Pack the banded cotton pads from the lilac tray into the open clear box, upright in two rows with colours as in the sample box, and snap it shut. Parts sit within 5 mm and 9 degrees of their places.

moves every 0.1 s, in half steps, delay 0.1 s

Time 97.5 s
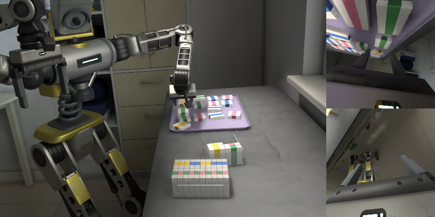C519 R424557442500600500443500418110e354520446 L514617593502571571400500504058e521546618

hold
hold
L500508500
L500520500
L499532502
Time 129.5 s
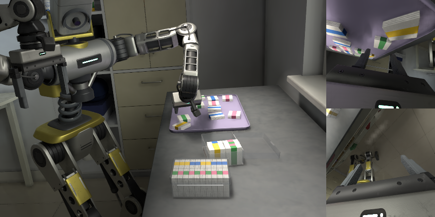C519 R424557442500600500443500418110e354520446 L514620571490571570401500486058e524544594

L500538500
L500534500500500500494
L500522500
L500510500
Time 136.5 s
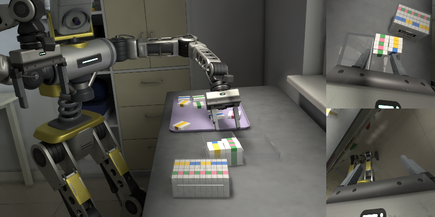C519 R424557442500600500443500418110e354520446 L545608495503577436400508504058e524552599

L500490554524520480500
L499490553524520480500
L499492553526520481500e496466519
L499492553524520483500
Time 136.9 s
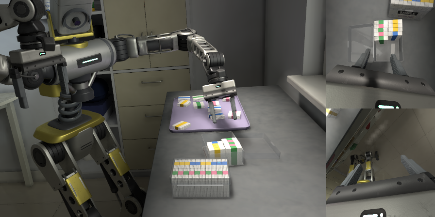C519 R424557442500600500443500418110e354520446 L545606507507586450404520522058e524546604

L499494553523520482500
L498496555524522480500
L499496553524520480500
L499498553526520481500
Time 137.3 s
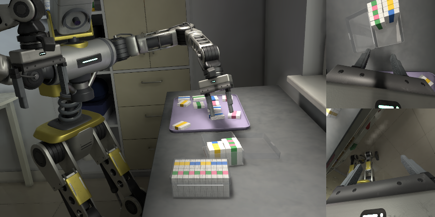C519 R424557442500600500443500418110e354520446 L545604518512592463412527539058e523543608

L499498553526520481500
L499498553523520482500
L498500550523520482500
L500502552523518482500
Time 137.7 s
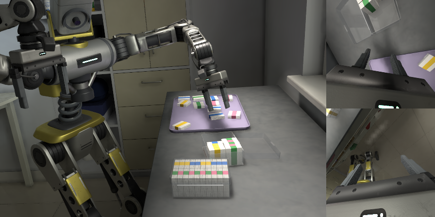C519 R424557442500600500443500418110e354520446 L545604531523595479425531559058e521539613

L500502552523518482500
L499506553523520482500
L499508553524520480500
L499512553524520480500
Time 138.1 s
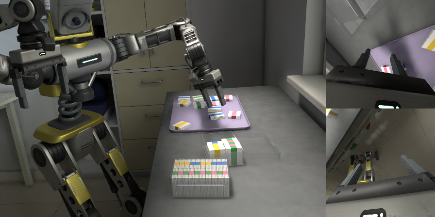C519 R424557442500600500443500418110e354520446 L544605542534594491439529574058e520538618

L499514553523520482500
L499516553523520482500e492498521
L499516553524520480500
L499518553524520480500
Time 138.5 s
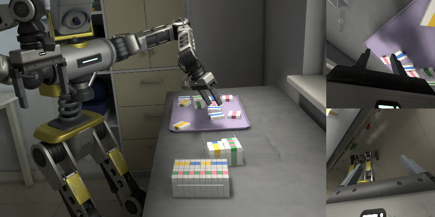C519 R424557443500600500443500418110e354520446 L544608554547588501456522587058e518539623

L499520553524520480500e492522531
L498522555524520480500e491530530
L498524555523520482500e487538532
L500524552523518482500e488532531
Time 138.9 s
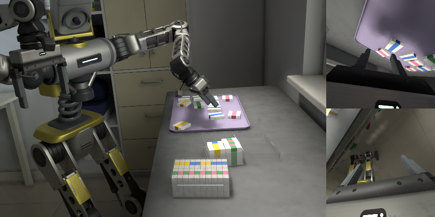C519 R424557442500600500443500418110e354520446 L544612566561579508473511596058e516545630

L500522544520516485500e487528528
L499516532515512489500e490520520
L499510519507506493500e492518514
L500504507502502497500
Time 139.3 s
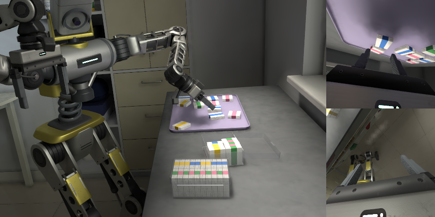C519 R424557442500600500443500418110e354520446 L543616575569571511484500599058e513550635

hold
hold
L501506498
L501516498
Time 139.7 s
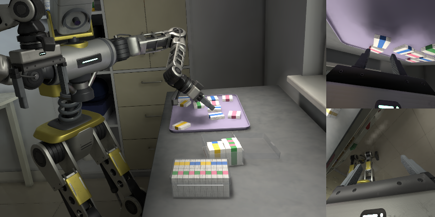C519 R424557442500600500443500418110e354520446 L544617575570571511485500599058e513550635

L501530498
L502540497
L500540497
L500532500500500500495
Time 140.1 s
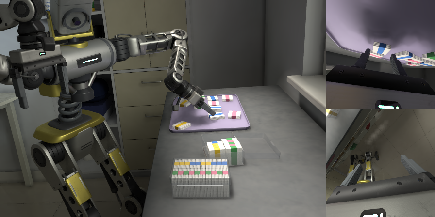C519 R424557442500600500443500418110e354520446 L544625575570571511484500599058e515553632

L500522500
L500512500
hold
hold
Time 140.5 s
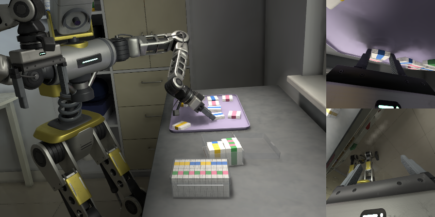C519 R424557442500600500443500418110e354520446 L544628575570571511485500599053e516554631

L500498500500500500484
hold
L500500500
hold
